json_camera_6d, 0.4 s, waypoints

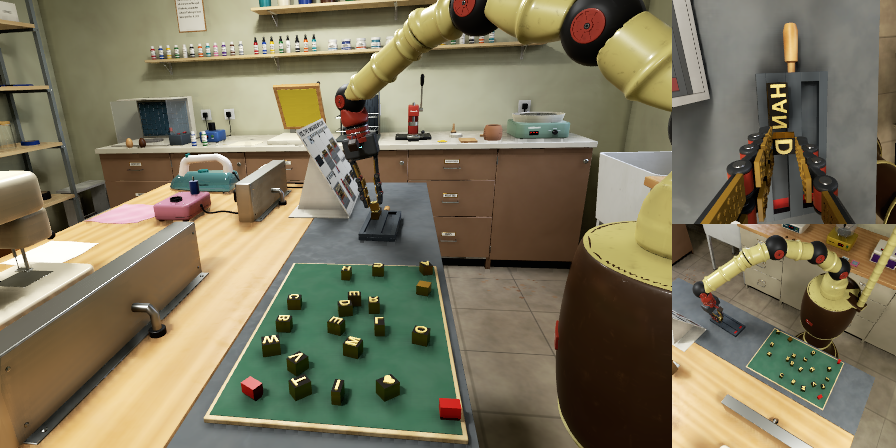R 104 -73 1217, 24 94 26, 95 -16 -27, 23. Base. Camera 400, -4 -95 -32
{"arm": {"position": [0.104, -0.073, 1.217], "rotation": [0.213, -0.310, 0.926, 0.948, -0.165, -0.273], "gripper": 0.023}, "base": [0.000, 0.000, 0.000]}

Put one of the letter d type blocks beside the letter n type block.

{"arm": {"position": [0.102, -0.073, 1.217], "rotation": [0.213, -0.309, 0.927, 0.948, -0.166, -0.273], "gripper": 0.018}, "base": [0.000, 0.000, 0.000]}
